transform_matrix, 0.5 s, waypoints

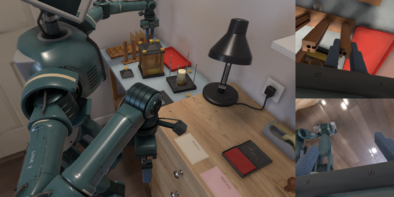R 269 -349 1075, 0 -1 -100, 0 -100 1, 110. L 418 650 920, 1 -1 -100, 94 33 1, 19. Base. Camera 236 -692 1597, 9 74 -67, 99 -13 0
right matrix: 1.000 0.001 -0.004 0.269 0.001 -1.000 -0.006 -0.349 -0.004 0.006 -1.000 1.075; gripper: 0.110
left matrix: -0.334 0.943 0.012 0.418 0.943 0.334 -0.007 0.650 -0.010 0.009 -1.000 0.920; gripper: 0.019
base: 0.000 0.000 0.000

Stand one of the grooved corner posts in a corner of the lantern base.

left matrix: -0.316 0.949 0.010 0.433 0.949 0.316 -0.008 0.627 -0.011 0.007 -1.000 0.986; gripper: 0.010
